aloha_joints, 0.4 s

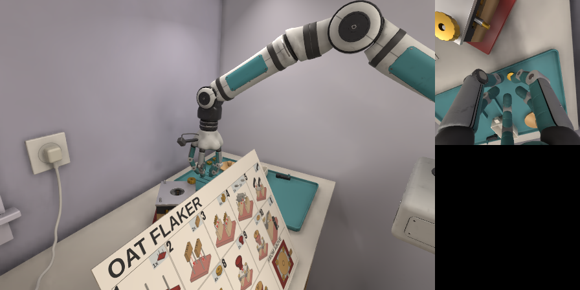R joints -15 50 73 4 55 79, 694 190 878, 0 5 -100, 42 -91 -5, 32, tips 0 -24 147, 23 -7 147, 14 19 146, -14 19 146, -23 -7 146. Torso joints 661. Base. Camera 166 722 1259, 62 -70 -36, -73 -68 4
[-0.270, 0.881, 1.278, 0.065, 0.965, 1.372, 0.20, 0.000, -0.024, 0.147, 0.023, -0.007, 0.147, 0.014, 0.019, 0.146, -0.014, 0.019, 0.146, -0.023, -0.007, 0.146, 0.661, 0.000, 0.000, 0.000]

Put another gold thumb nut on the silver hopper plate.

[-0.236, 0.966, 1.256, 0.090, 0.901, 0.980, 0.20, 0.000, -0.024, 0.147, 0.023, -0.007, 0.147, 0.015, 0.019, 0.147, -0.014, 0.020, 0.146, -0.023, -0.007, 0.146, 0.661, 0.000, 0.000, 0.000]
